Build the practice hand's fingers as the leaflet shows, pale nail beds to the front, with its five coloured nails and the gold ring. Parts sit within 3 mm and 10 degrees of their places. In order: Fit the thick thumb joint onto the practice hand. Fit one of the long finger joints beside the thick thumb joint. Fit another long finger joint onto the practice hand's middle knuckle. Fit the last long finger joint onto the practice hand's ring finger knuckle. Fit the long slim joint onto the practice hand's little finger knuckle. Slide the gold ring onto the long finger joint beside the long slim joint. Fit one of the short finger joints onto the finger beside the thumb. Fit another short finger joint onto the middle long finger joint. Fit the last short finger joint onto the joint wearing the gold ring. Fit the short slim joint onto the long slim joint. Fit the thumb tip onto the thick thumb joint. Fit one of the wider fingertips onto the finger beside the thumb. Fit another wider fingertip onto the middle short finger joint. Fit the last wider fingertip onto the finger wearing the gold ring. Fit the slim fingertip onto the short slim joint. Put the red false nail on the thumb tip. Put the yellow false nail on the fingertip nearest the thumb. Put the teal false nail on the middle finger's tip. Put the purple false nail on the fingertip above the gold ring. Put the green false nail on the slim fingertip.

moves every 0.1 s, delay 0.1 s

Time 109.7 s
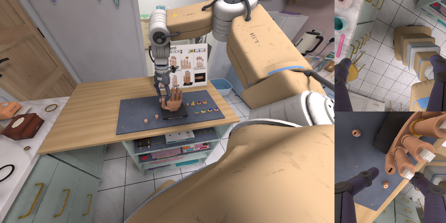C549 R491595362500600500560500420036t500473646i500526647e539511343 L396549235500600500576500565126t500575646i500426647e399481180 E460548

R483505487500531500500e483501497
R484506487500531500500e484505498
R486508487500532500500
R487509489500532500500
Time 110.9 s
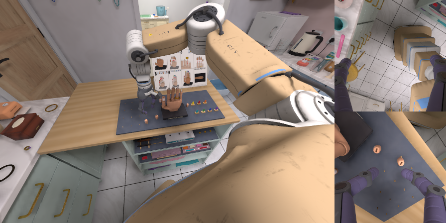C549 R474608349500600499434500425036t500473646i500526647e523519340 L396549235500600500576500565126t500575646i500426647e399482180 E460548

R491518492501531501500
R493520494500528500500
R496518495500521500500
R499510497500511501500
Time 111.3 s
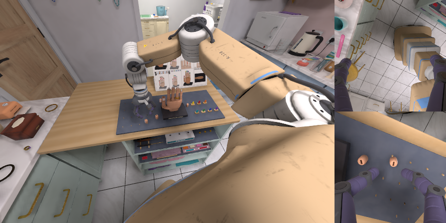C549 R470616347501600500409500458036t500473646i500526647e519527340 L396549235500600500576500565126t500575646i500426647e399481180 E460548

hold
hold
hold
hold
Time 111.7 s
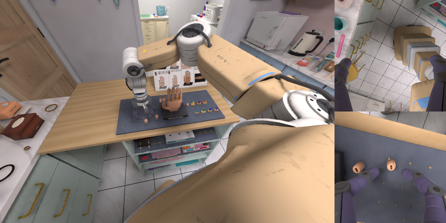C549 R469617346500600500407499463036t500473646i500526647e519527341 L396549235500600500576500565126t500575646i500426647e399481180 E460548

hold
R502498500
hold
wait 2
R501507499500499500500t500505500i500495500
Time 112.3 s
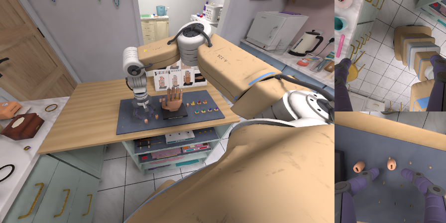C549 R469617346499600500407499463036t500473646i500526647e520527341 L396549235500600500576500565126t500575646i500426647e399481180 E460548

R500514498
R500517498500499500500t500505500i500495500
R500515499501499500500t500505500i500495500
R501511499t500505500i500495500
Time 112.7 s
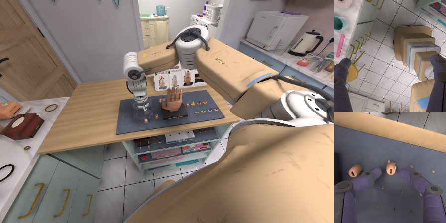C549 R469623346500600500407500462026t500479646i500521647e518531340 L396549235500600500576500565126t500575646i500426647e399481180 E460548

R502506499t500505500i500495500
R502502499t500505500i500494500
Rt500505500i500494500
R501499499t500501500i500498499
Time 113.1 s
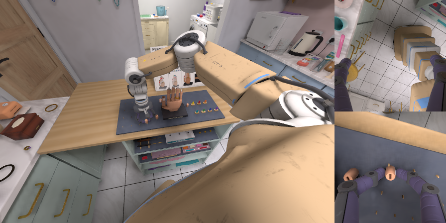C549 R469626346500600500408500462014t500485646i500516647e518533341 L396549235500600500576500565126t500575646i500426647e399481180 E460548

R501498499t500505498i500491496
R501495499t500510496i500484493
R501489500500499500500t500513494i500481491
R503481501500495500500
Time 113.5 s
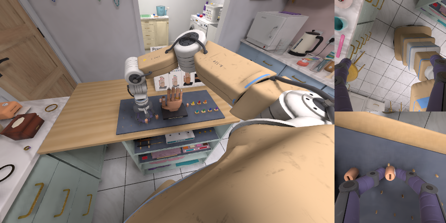C549 R469624346500600500408500461012t500486646i500514646e518532340 L396549235500600500576500565126t500575646i500426647e399481180 E460548

R506473502500491500500t500513494i500481492
R512465505499483500500e511474501
R517458509499475500500
R521458511500471500500
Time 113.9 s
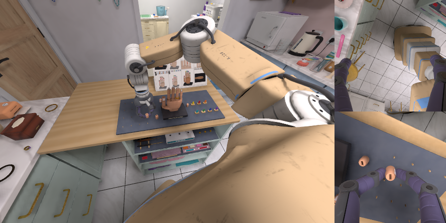C549 R473611348499600500419500441011t500486645i500514646e524521341 L396550235500600500576500565126t500575646i500426647e399482180 E460548

R522460512500470500500
R523461513500470499500
R523463512500470499500
R523464512500470499500
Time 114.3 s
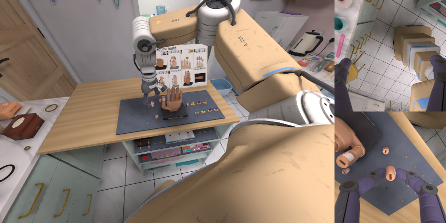C549 R482595354499600500452500413011t500486645i500514646e533511341 L396550235500600500576500565126t500575646i500426647e399482180 E460548

R524464513500469499500
R526465515500470499500e515476491
R527465516500470500500e515474488
R528468516500473500500e513475487
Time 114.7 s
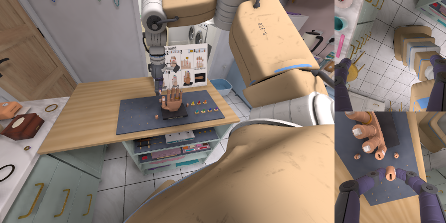C549 R492580360499600500493500400011t500486645i500514646e542500338 L396549235500600500576500565126t500575646i500426647e399482180 E460548

R527475514500477499500
R520489510500484499500
R512502505500491499500
R506504503
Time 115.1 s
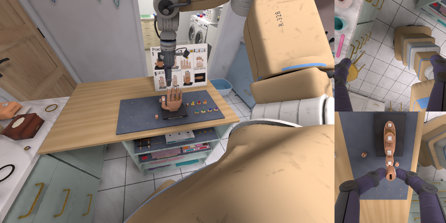C549 R500575365500600500518500402011t500486645i500514646e546496336 L396549235500600500576500565126t500575646i500426647e399482181 E460548

R502501500
hold
hold
hold
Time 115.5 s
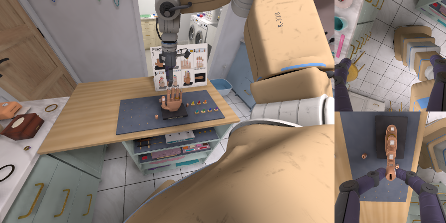C549 R501576366500600500518500402011t500486645i500514646e546496336 L396549235500600500576500565126t500575646i500426647e399482181 E460548

hold
R500499499
hold
R500499498
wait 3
R501500499500501500500
R501502499500504500500
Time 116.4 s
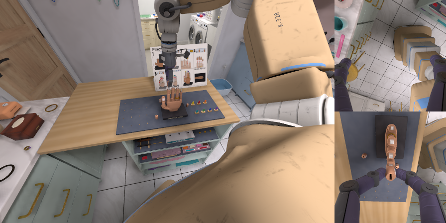C549 R501576365501600500518500402011t500486645i500514646e546496336 L396549235500600500576500565126t500575646i500426647e399481180 E460548

R501504498500507501500
R501505498500506501500
R501505499
R501505499
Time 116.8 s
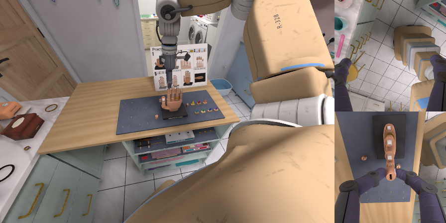C549 R501579365500600500511500401011t500486645i500514646e547498337 L396549235500600500576500565126t500575646i500426647e399482180 E460548

R501505499
R501504499
R501504499
hold
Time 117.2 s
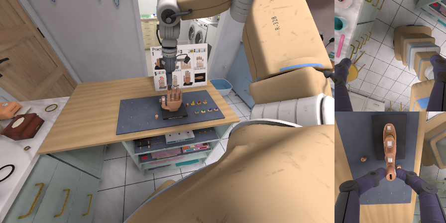C549 R501581365500600500511500401011t500486645i500514646e547499338 L396549235500600500576500565126t500575646i500426647e399482180 E460548

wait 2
Rt500509497i500486495
Rt500503499i500496499
Rt500499500i500501500
Rt500497500i500503500
Rt500495500i500505500
Rt500488500i500511500
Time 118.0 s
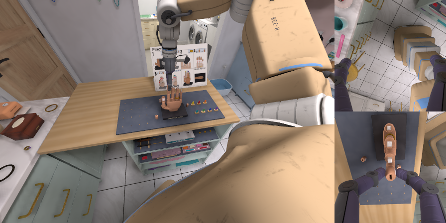C549 R501581365500600500511500401017t500484646i500517647e547499338 L396549235500600500576500565126t500575646i500426647e399482181 E460548

Rt500490500i500509500
Rt500494500
Ri500502500
hold
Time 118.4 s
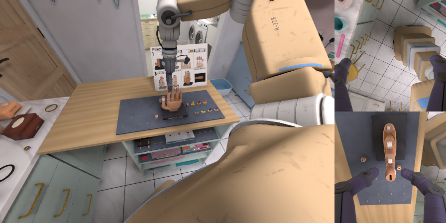C549 R501581365500600500511500401036t500473646i500526647e547499338 L396549235500600500576500565126t500575646i500426647e399481180 E460548

R500497499
R500491499
R497488499
R487498502500502500500
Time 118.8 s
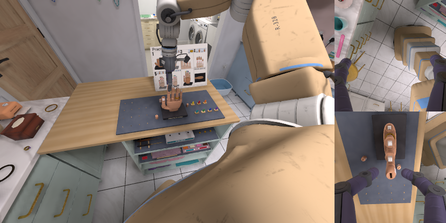C549 R500579365500600500511500401036t500473646i500526647e547498337 L396549235500600500576500565126t500575646i500426647e399481180 E460548

R478511507500504501500
R474523513500505503500
R475528517500506504500
R481533521501508504500
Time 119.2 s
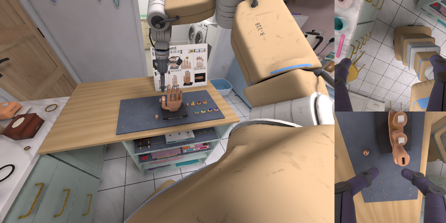C549 R490587370497600499504499400036t500473646i500526647e537505339 L396549235500600500576500565126t500575646i500426647e399482181 E460548

R487536525501508505500e484537512
R495538527501508505500e490539512
R502539529501508505500e494540511
R507538528502508505500e496536508
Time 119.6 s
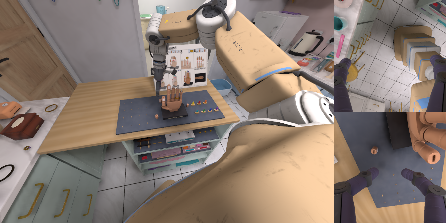C549 R486603382491600500492499400036t500473646i500526647e531519344 L396549235500600500576500565126t500575646i500426647e399481180 E460548

R510537524501507504500e497534507
R510532517501506503500
R507524510
R504512504502502501500
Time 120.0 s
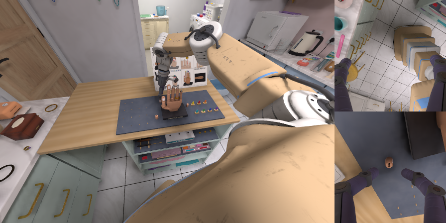C549 R489617389487599501484499401036t500473646i500526647e531531345 L396549235500600500576500565126t500575646i500426647e399482180 E460548

R502503500
R501498498501500501500
R501498498
hold
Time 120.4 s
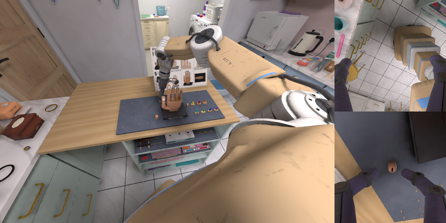C549 R489618390486599502484500401036t500473646i500526647e532531346 L396549235500600500576500565126t500575646i500426647e399481180 E460548

R500500499t500504500i500495500
R498507497500501500500
R497513496500502500500t500504500i500495500
R496516497500502500500t500504500i500495500
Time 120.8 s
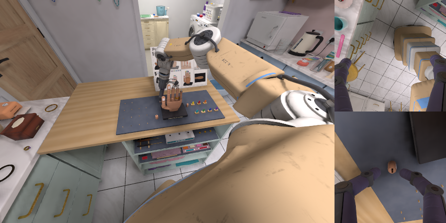C549 R489621390486599502483500402028t500477646i500522647e531533346 L396549235500600500576500565126t500575646i500426647e399481180 E460548

R497514498t500504500i500495500
R499510498t500504500i500495500
R500505498t500504500i500495500
Rt500504500i500495500
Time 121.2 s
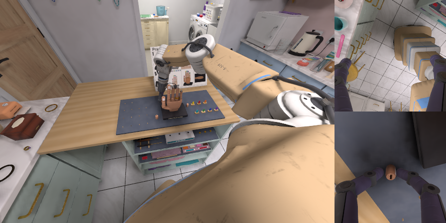C549 R487626390486599502482499402017t500482646i500516647e529537345 L396549235500600500576500565126t500575646i500426647e399481180 E460548

Rt500504500i500495500
Rt500501500i500498499
R501498498t500505498i500491496
R501494498t500510496i500484493
R501487499t500513494i500481491
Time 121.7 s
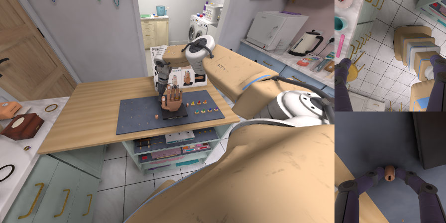C549 R487626390486599502482500402013t500484646i500514646e529537345 L396549235500600500576500565126t500575646i500426647e399481180 E460548

R502478499500499500500i500482492
R504470498500497500500i500481492
R510460497500494500500
R516453497500492500500
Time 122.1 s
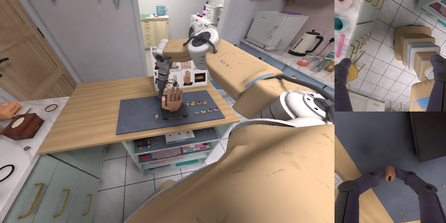C549 R488616390486599502485500401012t500485645i500513646e532529346 L396549235500600500576500565126t500575646i500426647e399481180 E460548

R522451495500491500500
R525452492499490500500
R527454488499490499500
R528455483499490499500
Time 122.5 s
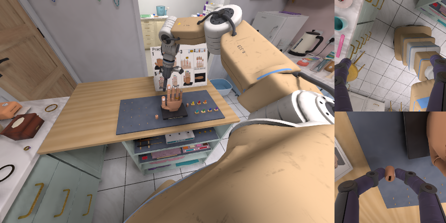C549 R497596388485599501498500400011t500485645i500513646e543516345 L396549235500600500576500565126t500575646i500426647e399481180 E460548

R525460476499490499500
R520463470499490500500
R513468466499491500500e524479490
R508474464499493499500e519479488
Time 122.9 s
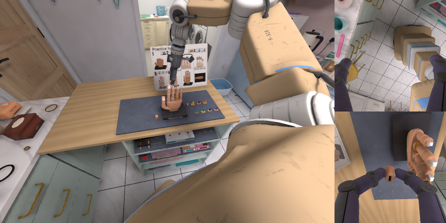C549 R506581378485599499512501401011t500485645i500513646e557506342 L396549235500600500576500565126t500575646i500426647e399481180 E460548

R502484468499495499500e511486491
R498491474499497499500
R498496485
R500497494499499500500
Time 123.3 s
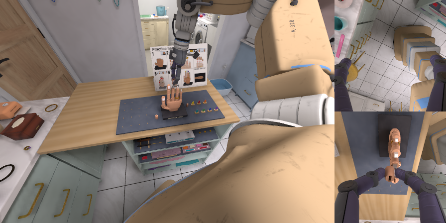C548 R506575367487599498518501402011t500485645i500513646e562502339 L396549235500600500576500565126t500575646i500426647e399481181 E460548

hold
hold
hold
R500502498500497500500
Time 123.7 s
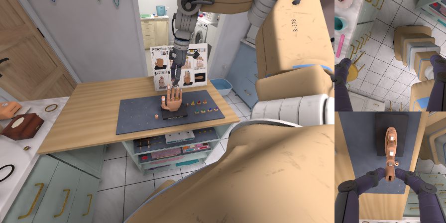C549 R507574367486599497519500402011t500485645i500513646e562502339 L396549235500600500576500565126t500575646i500426647e399481180 E460548

R500504498500494500500
R500505498500494500500
R500504498
R501504498
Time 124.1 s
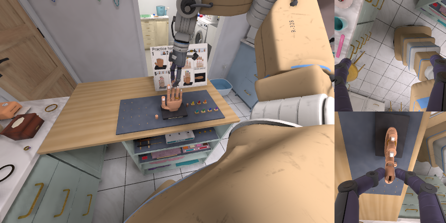C549 R506577366487599496526499403011t500485645i500513646e561503340 L396549235500600500576500565126t500575646i500426647e399481180 E460548

R501505499
R501505499
R500505498
R500503498
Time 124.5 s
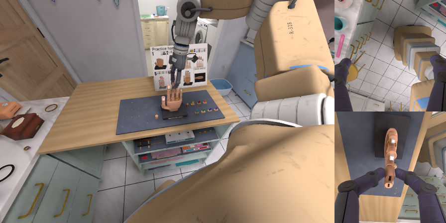C549 R507579366487599496525499403011t500485645i500513646e562504340 L396549235500600500576500565126t500575646i500426647e399481180 E460548

hold
hold
Rt500508497i500486494
Rt500502499i500496499
R500499499t500499500i500501500
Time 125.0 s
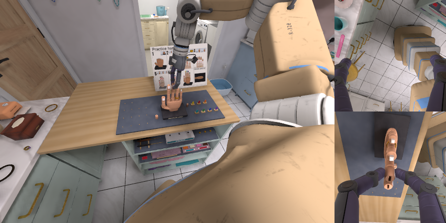C549 R507580366487599496525499403012t500484645i500513646e562504340 L396549235500600500576500565126t500575646i500426647e399481181 E460548

Rt500497500i500503500
Rt500495500i500506500
Rt500488500i500513500
Rt500492500i500511500
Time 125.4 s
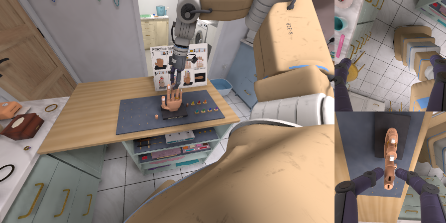C549 R506580366487599496525499403026t500477645i500520647e562504340 L396549235500600500576500565126t500575646i500426647e399481181 E460548

Ri500506500
R501495499t500500501
R501486498500497500500
R500477498500493500500
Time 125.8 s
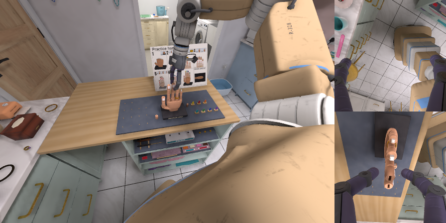C549 R507578366487599496527500404036t500473646i500526647e562503340 L396549235500600500576500565126t500575646i500426647e399481180 E460548

R499470497500483500500e487478489
R499468496500473500500e482473485
R499469494500468500500
R499470492500466500500
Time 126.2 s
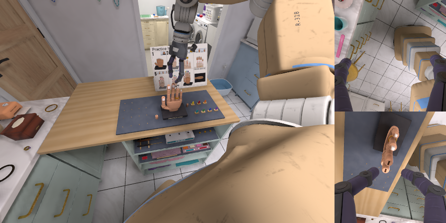C549 R506566365488599492557500418036t500473646i500526647e556494335 L396549235500600500576500565126t500575646i500426647e399481181 E460548

R498473489500467500500
R496477486500468500500
R493483483500467500500
R491490481500468500500
